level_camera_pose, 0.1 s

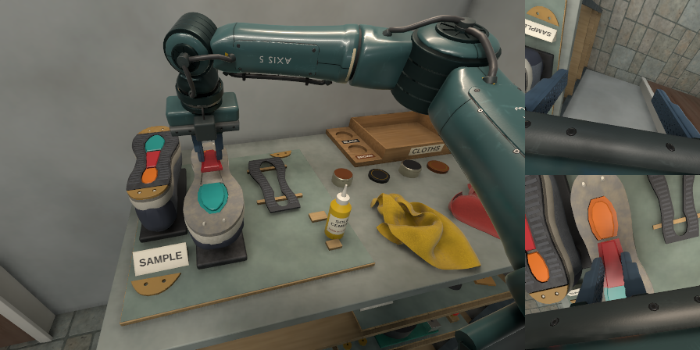R -102 275 420, -6 97 25, 98 1 20, 23. L -408 177 217, 0 100 0, -94 0 -33, 110. Base. Head -19 38. Camera 468, 0 62 79, 100 0 0
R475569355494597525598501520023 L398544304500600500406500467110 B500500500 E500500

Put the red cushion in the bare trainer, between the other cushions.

R474571354494597524598501521018
